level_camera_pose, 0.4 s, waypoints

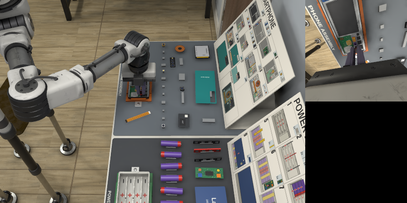R -76 903 753, 0 100 0, 100 0 -3, 7. Base. Camera 936, -3 79 61, 100 4 0
R481726438500600500600500497007 B500500500

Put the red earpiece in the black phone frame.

R481728438500600500600500497006
